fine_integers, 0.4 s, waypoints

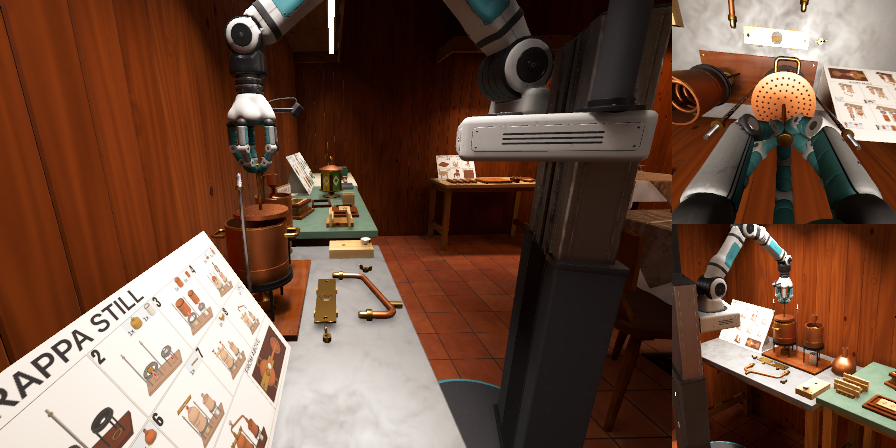R 592 248 373, -1 0 -100, 48 88 -1, 12, tips 0 -14 146, 15 -5 147, 9 12 146, -8 11 147, -13 -4 146. Base. Camera 189 844 425, 33 -91 -26, -94 -34 -2
59240,24788,37282,-7787,-30393,80,1246,0,-1424,14579,1456,-491,14671,859,1222,14610,-822,1072,14673,-1266,-394,14581,0,0,0

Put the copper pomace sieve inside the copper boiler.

60302,25153,37156,-7789,-30444,36,2406,0,1076,12779,-2144,909,11471,-1251,-1877,11510,1678,-1928,11573,2141,678,11569,2,13,1
